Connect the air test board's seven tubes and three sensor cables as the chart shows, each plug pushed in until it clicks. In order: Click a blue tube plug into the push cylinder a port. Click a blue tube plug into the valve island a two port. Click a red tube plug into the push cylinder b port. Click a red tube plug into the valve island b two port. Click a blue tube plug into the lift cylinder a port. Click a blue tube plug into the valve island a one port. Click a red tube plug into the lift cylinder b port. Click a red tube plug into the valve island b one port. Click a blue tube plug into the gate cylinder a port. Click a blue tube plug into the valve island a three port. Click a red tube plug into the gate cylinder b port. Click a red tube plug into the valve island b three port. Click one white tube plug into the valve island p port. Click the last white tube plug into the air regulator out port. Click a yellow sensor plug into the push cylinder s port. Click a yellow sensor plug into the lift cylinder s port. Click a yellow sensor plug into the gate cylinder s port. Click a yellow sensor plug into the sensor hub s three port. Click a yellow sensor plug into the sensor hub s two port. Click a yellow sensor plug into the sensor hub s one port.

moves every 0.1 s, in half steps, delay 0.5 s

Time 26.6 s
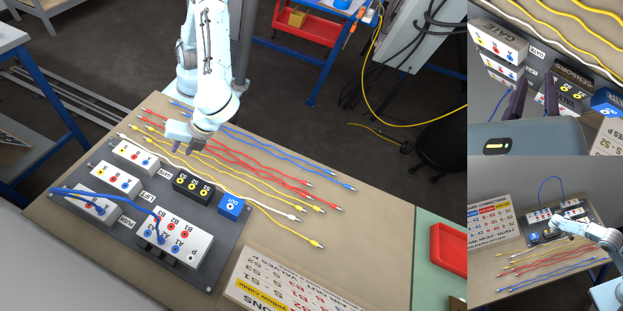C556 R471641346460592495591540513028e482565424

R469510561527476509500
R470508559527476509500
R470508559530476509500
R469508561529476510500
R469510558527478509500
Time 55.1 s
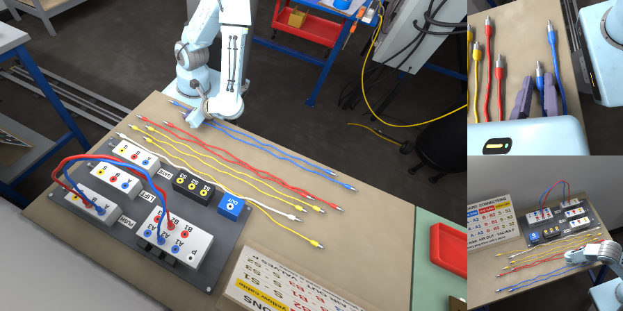C556 R465665406428560536545500590019e498566432

hold
hold
hold
hold
hold
hold
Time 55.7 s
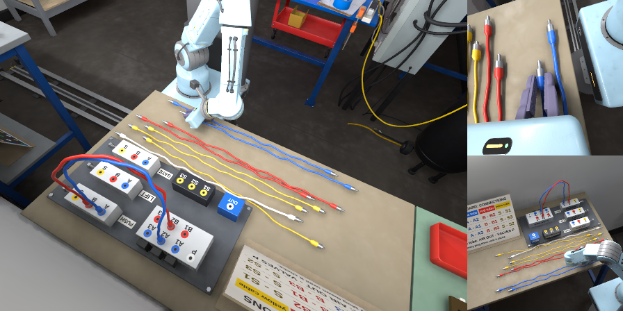C556 R465665406428560536545500590012e498566431

R501496502500500497500
R503488500498500497500
R503472498493502495500
R504460492491506492500
R499454483486510488500
R493456472480512485500
R484464461477512480500
R478476453474514480500
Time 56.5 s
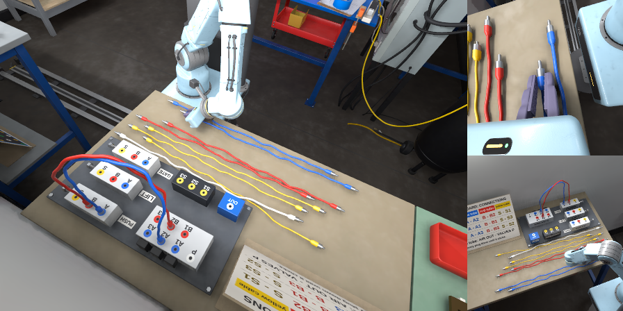C556 R466664406429561535545500589012e497565433

R472482448474514480500
R469484445473514478500
R469486445473514478500
R470486442473514478500
R470484442473514478500
